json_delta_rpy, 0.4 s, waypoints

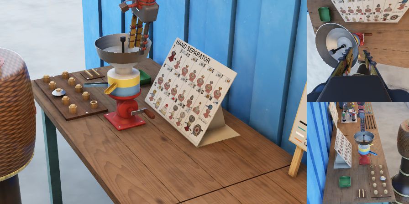R 585 -9 335, -3 27 -96, 10 -96 -27, 36. Camera -122 -1538 956, 40 80 -45, 90 -44 1

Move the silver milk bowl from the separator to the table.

{"arm": {"position": {"x": -2.0, "y": 11.8, "z": -41.7}}}
